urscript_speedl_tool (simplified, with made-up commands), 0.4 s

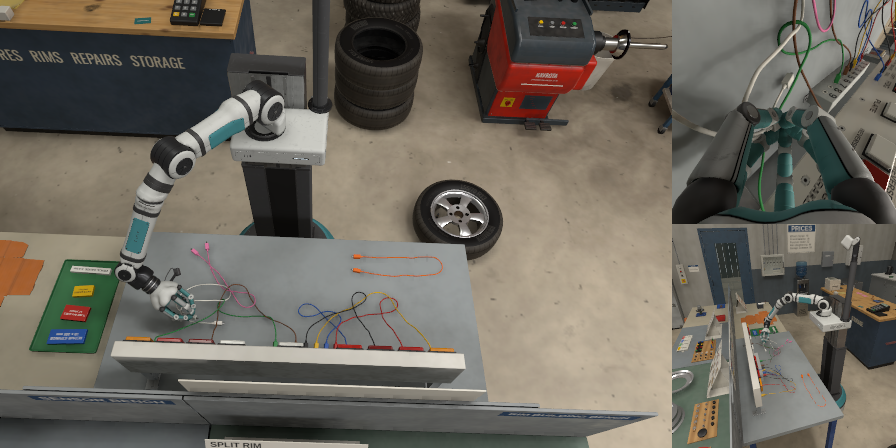R -439 1465 576, 69 64 -34, 20 -62 -76, 6, tips 0 -16 146, 6 -6 142, 6 5 142, -4 8 143, -15 4 144. Base. Camera 2393, 3 84 54, 100 -4 0

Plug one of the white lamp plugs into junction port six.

speedl(in_tool([0.087, 0.073, -0.153, -0.19, -0.04, 0.13]), a=5)
rq_move(255)
set_thumb([0.000, 0.008, -0.005])
set_index([-0.005, 0.003, -0.005])
set_middle([-0.003, -0.006, -0.005])
set_ring([0.005, -0.005, -0.005])
set_little([0.008, 0.000, -0.005])
set_base([0.000, 0.000, 0.000])
